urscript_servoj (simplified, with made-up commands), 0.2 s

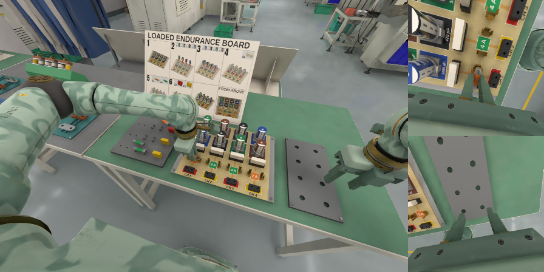R joints 81 62 -76 119 120 -114 94, 418 -284 103, 0 0 -100, 0 -100 0, 49. L joints 87 43 -97 115 105 -90 10, 419 148 35, 0 -10 -100, -100 0 0, 13. Torso joints 323. Base. Head 17 50. Camera 146 23 495, 62 19 -76, 29 -96 0
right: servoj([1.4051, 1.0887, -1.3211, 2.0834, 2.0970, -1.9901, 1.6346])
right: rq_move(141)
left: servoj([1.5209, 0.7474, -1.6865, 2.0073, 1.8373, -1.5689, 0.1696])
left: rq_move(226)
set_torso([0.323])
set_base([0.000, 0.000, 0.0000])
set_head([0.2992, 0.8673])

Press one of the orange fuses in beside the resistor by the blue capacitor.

right: servoj([1.4048, 1.0882, -1.3211, 2.0821, 2.0968, -1.9900, 1.6337])
left: servoj([1.5368, 0.7194, -1.7112, 1.9963, 1.8396, -1.6060, 0.2073])
left: rq_move(255)
